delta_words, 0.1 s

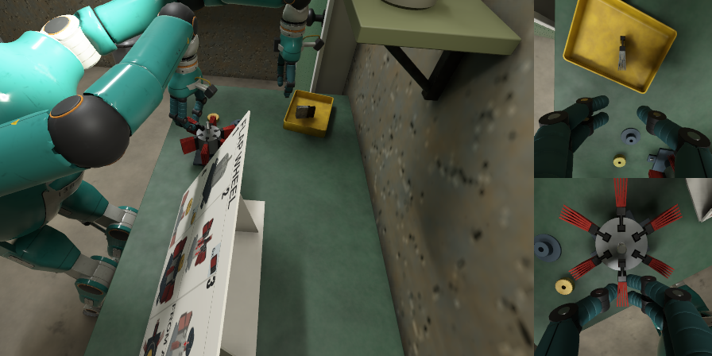R -156 500 592, -1 100 -1, -50 -2 -86, 7, tips 0 -13 145, 12 10 146, -12 11 146. L 82 475 728, 1 100 -1, 10 -1 -99, 34, tips 0 26 146, 12 -25 147, -12 -25 147. Base. Camera 591, 5 77 64, 100 -6 0

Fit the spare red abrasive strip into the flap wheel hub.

R down 9 tipaway 0 close 7t500512495i500491496m500491496 L right 0 open 1t500500500i500500500m500500500
